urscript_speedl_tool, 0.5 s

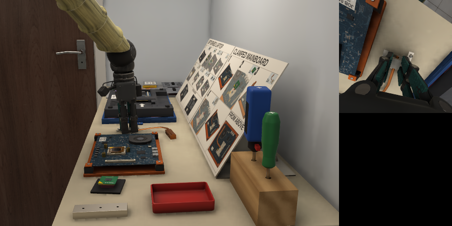R -129 340 1099, 6 100 2, -26 -1 96, 23. Base. Camera 365, 0 26 97, 100 0 0

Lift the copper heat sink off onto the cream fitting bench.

speedl(in_tool([0.000, 0.000, 0.000, 0.00, 0.00, 0.00]), a=5)
rq_move(168)
set_base([0.000, 0.000, 0.000])
